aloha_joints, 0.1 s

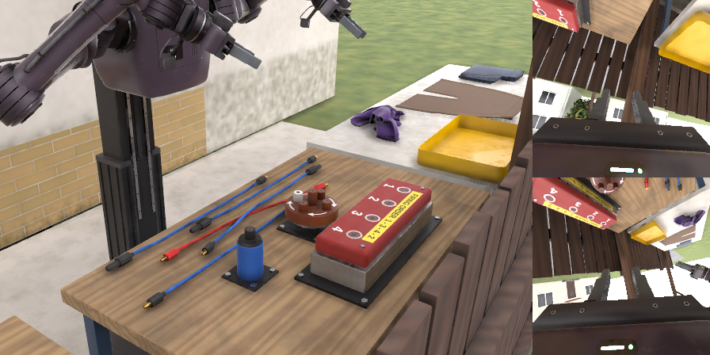R joints 49 66 -13 132 -70 13 -76, 443 -116 1294, 43 73 -53, -82 57 12, 36. L joints 107 117 -73 137 -68 -4 -55, 421 432 1269, 81 6 -59, -18 97 -15, 36. Torso joints 829. Base. Camera 1112 -1008 1534, -52 74 -42, 82 58 1
[1.866, 2.043, -1.266, 2.386, -1.194, -0.067, -0.952, 0.33, 0.859, 1.145, -0.232, 2.304, -1.224, 0.225, -1.334, 0.32, 0.829, 0.000, 0.000, 0.000]

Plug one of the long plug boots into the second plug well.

[1.832, 1.969, -1.301, 2.349, -1.207, -0.096, -0.851, 0.33, 0.990, 1.173, -0.397, 2.306, -1.245, 0.158, -1.190, 0.32, 0.826, 0.000, 0.000, 0.000]
